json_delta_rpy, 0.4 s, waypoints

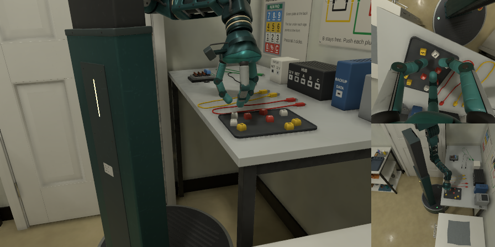R 49 -285 75, 0 1 -100, 67 74 1, 28, tips 0 -22 152, 19 11 152, -19 11 153. Base. Camera -521 -652 269, 67 65 -36, 68 -73 -4

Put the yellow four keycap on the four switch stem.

{"arm": {"position": {"x": -20.1, "y": -23.5, "z": -33.0}, "rotation": {"roll": -0.7, "pitch": 0.1, "yaw": 5.4}, "thumb": {"thumb_x": 0.0, "thumb_y": -0.1, "thumb_z": 0.0}, "index": {"index_x": 0.1, "index_y": -0.2, "index_z": 0.5}, "middle": {"middle_x": -0.2, "middle_y": -0.2, "middle_z": 0.0}}}
